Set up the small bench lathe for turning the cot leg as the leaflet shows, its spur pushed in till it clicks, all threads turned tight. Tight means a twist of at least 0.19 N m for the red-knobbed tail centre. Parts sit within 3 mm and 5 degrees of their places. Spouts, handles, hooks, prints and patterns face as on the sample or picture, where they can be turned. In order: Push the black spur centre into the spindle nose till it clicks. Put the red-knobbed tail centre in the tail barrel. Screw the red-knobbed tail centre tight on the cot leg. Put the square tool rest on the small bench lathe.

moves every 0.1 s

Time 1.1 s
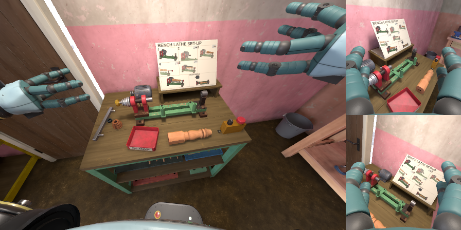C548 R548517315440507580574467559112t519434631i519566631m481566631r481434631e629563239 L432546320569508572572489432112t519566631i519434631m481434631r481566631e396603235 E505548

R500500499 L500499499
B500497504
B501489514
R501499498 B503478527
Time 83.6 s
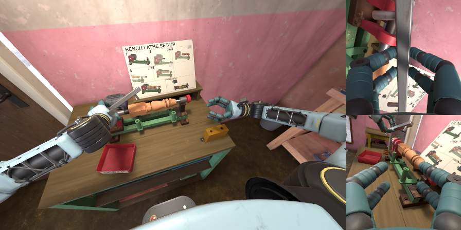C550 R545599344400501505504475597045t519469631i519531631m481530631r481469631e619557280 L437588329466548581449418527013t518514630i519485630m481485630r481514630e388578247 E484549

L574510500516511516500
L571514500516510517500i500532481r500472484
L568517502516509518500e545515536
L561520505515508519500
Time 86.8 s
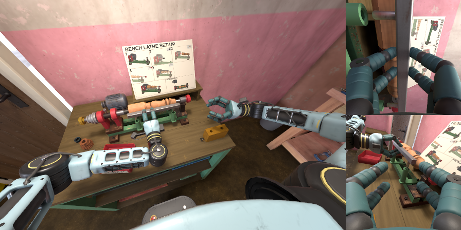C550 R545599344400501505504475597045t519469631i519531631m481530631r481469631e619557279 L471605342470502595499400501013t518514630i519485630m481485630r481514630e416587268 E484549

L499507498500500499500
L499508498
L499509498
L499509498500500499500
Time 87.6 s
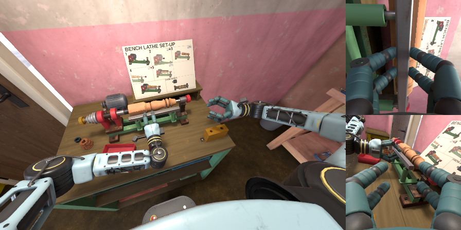C550 R545599344400501505504475597045t519469631i519531631m481530631r481469631e618557280 L471611342470502595498400502013t518514630i519485630m481485630r481514630e417589267 E484549

L499510499
L499508498
L499505499
L499503499
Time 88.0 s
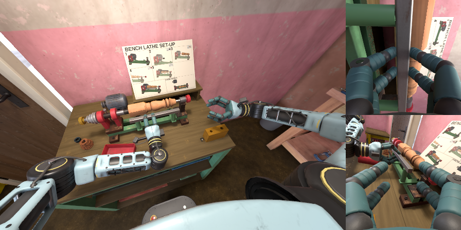C550 R545599344400501505504475597045t519469631i519531631m481530631r481469631e618557280 L471614342470502595498400502013t518514630i519485630m481485630r481514630e417591266 E484549

hold
hold
Lt501480491i500532480m500532480
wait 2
L499502499t500489496i500518492m500518492r500485494
Lt499500500i500499500m500499500r500499500
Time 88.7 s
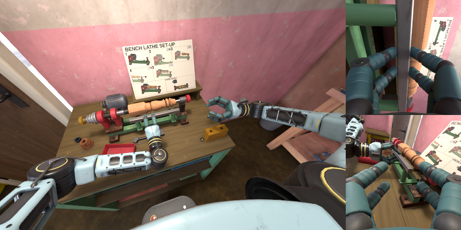C550 R545605343400500509508475597045t519469631i519531631m481530631r481469631e615562276 L470620344474502597499400501013t519515630i519485630m481485630r481515630e414596271 E484549

L499501499t500502500i500498500m500498500r500502500
Lt500503500i500496500m500496500r500503500
Lt500506500i500493500m500493500r500506500
Lt500507500r500507500
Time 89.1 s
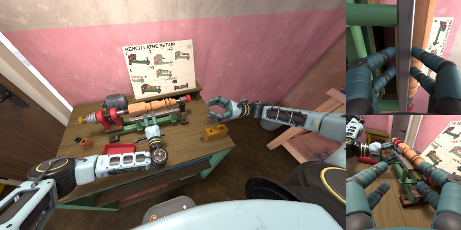C550 R545605343400501509508475597045t519469631i519531631m481530631r481469631e615562276 L470620344474502597498400502022t518520631i519481630m481481630r481519630e414596271 E484549

Lr500506500
Lt500502500i500497500r500503500
Li500498501m500499501
L499499498
L499499497
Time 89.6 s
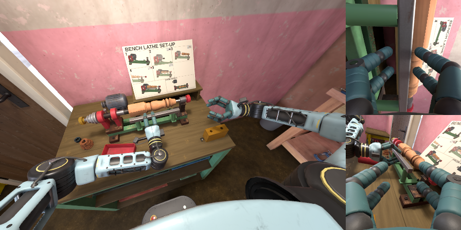C550 R545599344400500505504475597045t519469631i519531631m481530631r481469631e618557280 L471615342470502595498400502032t518524631i519476631m481476631r481524630e418591267 E484549

L500498496
L501498493r500500501
L503498488e500498501
L504498481
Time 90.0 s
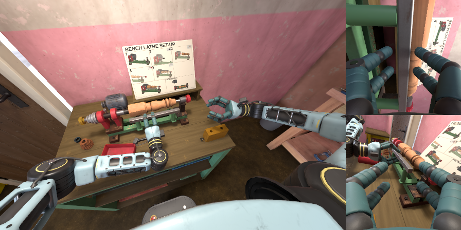C550 R545599344400501505504475597045t519469631i519531631m481530631r481469631e618557280 L471614340470502595498400502032t518524631i519476631m481476631r481524631e417591266 E484549

L506497474
L509496468
L510494463
L511491460500500500500
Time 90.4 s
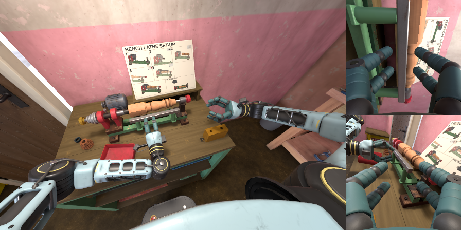C550 R545599344400500505504475597045t519469631i519531631m481530631r481469631e618557280 L474613332470502596498400502032t518524631i519476631m481476631r481524631e417592265 E484549

L511488460e502516487
L509486464e502519484
L507488471e503519483
L504491480e503514488
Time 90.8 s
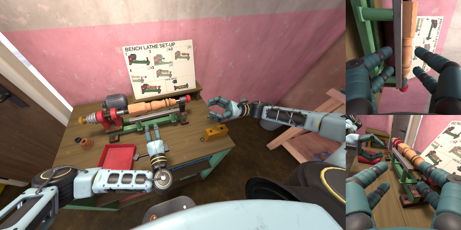C550 R545599344400500505504475597045t519469631i519531631m481530631r481469631e618557280 L477610321471503596498400502032t518524631i519476631m481476631r481524631e418597262 E484549

L502495488
hold
hold
hold
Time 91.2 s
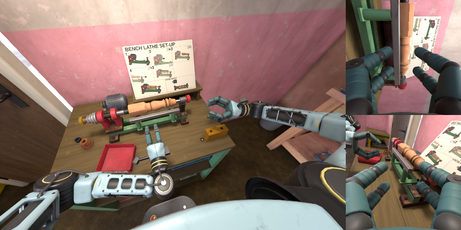C550 R545605343400501509508475597045t519469631i519531631m481530631r481469631e615562276 L476614320474503597498400502032t518524631i519476631m481476631r481524631e414604264 E484549

hold
hold
hold
hold
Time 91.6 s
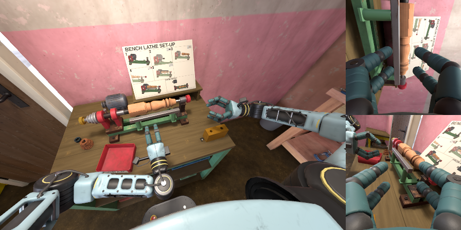C550 R545605343400501509508475597045t519469631i519531631m481530631r481469631e615562276 L476614320474502597498400502032t518524631i519476631m481476631r481524631e415604264 E484549

hold
hold
hold
hold
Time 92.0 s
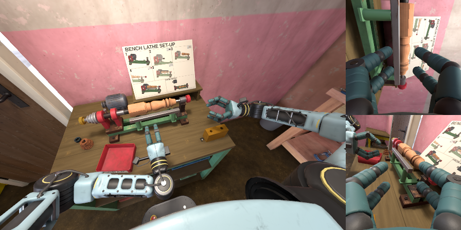C550 R545605343400501509508475597045t519469631i519531631m481530631r481469631e615562276 L476614320474502597498400502032t518524631i519476631m481476631r481524631e414604264 E484549

done
